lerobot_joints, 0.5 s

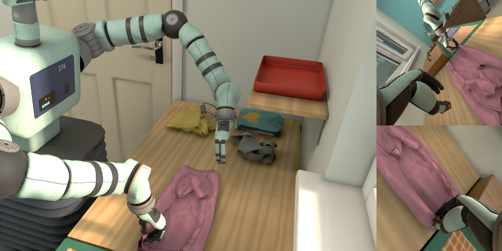R joints 89 59 -103 107 87 -61 83, 461 -186 48, -41 -6 -91, 90 12 -41, 0, tips 14 37 102, 17 48 105, 4 47 105. L joints 110 42 -132 74 10 38 62, 594 97 133, 12 -13 -98, -14 98 -14, 28, tips 12 -19 105, 17 -59 105, 3 -59 105. Torso joints 228. Base. Camera 719 -689 723, -24 82 -52, 95 30 2
{"right_j1.pos": 89.1, "right_j2.pos": 59.1, "right_j3.pos": -103.4, "right_j4.pos": 106.6, "right_j5.pos": 87.1, "right_j6.pos": -60.9, "right_j7.pos": 83.4, "right_grip.pos": 0, "right_thumb_x.pos": 13.9, "right_thumb_y.pos": 36.8, "right_thumb_z.pos": 102.5, "right_index_x.pos": 17.5, "right_index_y.pos": 48.0, "right_index_z.pos": 104.8, "right_middle_x.pos": 4.0, "right_middle_y.pos": 46.6, "right_middle_z.pos": 104.6, "left_j1.pos": 109.8, "left_j2.pos": 42.1, "left_j3.pos": -132.0, "left_j4.pos": 73.6, "left_j5.pos": 9.6, "left_j6.pos": 38.2, "left_j7.pos": 61.9, "left_grip.pos": 34, "left_thumb_x.pos": 12.4, "left_thumb_y.pos": -19.0, "left_thumb_z.pos": 104.7, "left_index_x.pos": 17.4, "left_index_y.pos": -59.2, "left_index_z.pos": 105.4, "left_middle_x.pos": 3.4, "left_middle_y.pos": -59.4, "left_middle_z.pos": 105.3, "t1.pos": 227.8, "forward.pos": 0.0, "left.pos": 0.0, "turn_left.pos": 0.0}

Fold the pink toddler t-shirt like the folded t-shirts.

{"right_j1.pos": 88.0, "right_j2.pos": 52.4, "right_j3.pos": -102.3, "right_j4.pos": 92.1, "right_j5.pos": 101.8, "right_j6.pos": -63.2, "right_j7.pos": 69.9, "right_grip.pos": 0, "right_thumb_x.pos": 14.9, "right_thumb_y.pos": 50.0, "right_thumb_z.pos": 97.1, "right_index_x.pos": 16.5, "right_index_y.pos": 36.9, "right_index_z.pos": 100.8, "right_middle_x.pos": 4.1, "right_middle_y.pos": 42.5, "right_middle_z.pos": 102.9, "left_j1.pos": 109.8, "left_j2.pos": 42.2, "left_j3.pos": -132.0, "left_j4.pos": 73.7, "left_j5.pos": 9.7, "left_j6.pos": 38.1, "left_j7.pos": 61.9, "left_grip.pos": 35, "left_thumb_x.pos": 12.5, "left_thumb_y.pos": -18.8, "left_thumb_z.pos": 104.7, "left_index_x.pos": 17.4, "left_index_y.pos": -59.4, "left_index_z.pos": 105.4, "left_middle_x.pos": 3.4, "left_middle_y.pos": -59.4, "left_middle_z.pos": 105.2, "t1.pos": 227.7, "forward.pos": 0.0, "left.pos": -0.1, "turn_left.pos": 0.0}
